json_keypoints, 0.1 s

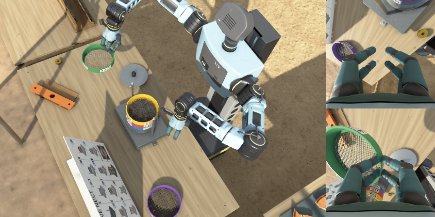R 500 -333 226, 24 7 -97, -92 -29 -25, 0, tips 18 -6 130, 19 7 130, -19 7 130, -19 -7 131. L 423 186 172, 19 11 -98, -80 -55 -22, 19, tips 19 18 131, 19 -18 131, -19 -18 131, -19 18 131. Base. Camera 816 599 1458, -28 -37 -88, -87 48 8
{"right": {"points": [471.3, -341.4, 342.6, 509.3, -330.5, 228.9, 490.8, -336.3, 223.9], "thumb": [17.8, -6.2, 130.0], "index": [18.6, 6.7, 130.1], "middle": [-18.6, 6.6, 129.8], "ring": [-18.6, -6.6, 130.5]}, "left": {"points": [400.1, 173.3, 289.3, 407.2, 175.6, 168.0, 438.8, 197.4, 176.6], "thumb": [18.5, 17.8, 131.0], "index": [18.6, -17.7, 131.1], "middle": [-18.6, -18.1, 130.8], "ring": [-18.6, 17.6, 130.9]}, "base": [0.0, 0.0, 0.000]}

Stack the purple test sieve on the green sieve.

{"right": {"points": [452.2, -266.6, 392.1, 489.3, -255.3, 278.1, 470.7, -260.7, 273.3], "thumb": [18.2, 16.5, 115.4], "index": [18.6, -27.0, 106.2], "middle": [-18.6, -25.3, 106.8], "ring": [-18.6, 27.9, 104.6]}, "left": {"points": [445.8, 239.5, 253.6, 452.3, 244.7, 132.3, 481.2, 269.8, 141.3], "thumb": [18.5, 18.4, 130.7], "index": [18.6, -17.6, 131.2], "middle": [-18.6, -18.3, 130.8], "ring": [-18.6, 18.0, 130.1]}}
